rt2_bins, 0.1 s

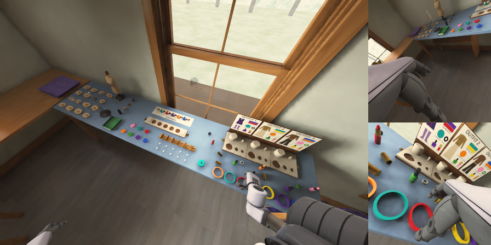R 118 -448 47, 0 0 -100, 35 -94 0, 83, tips 15 -2 125, 25 95 126, 5 96 125, -11 40 66, -27 38 60. L 430 400 240, 0 0 -100, -100 0 0, 96, tips 15 12 123, 26 -105 124, 5 -106 125, -16 -106 122, -40 -102 103. Base. Camera 219 -43 908, 47 -35 -81, -59 -81 0

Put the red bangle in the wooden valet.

0 128 128 125 128 128 128 36 128 128 128 128 128 128 128 128 128 128 128 128 128 128 128 128 128 128 128 128 128 0 128 128 128 128 128 128 128 128 128 128 128 128 128 128 128 128 128 128
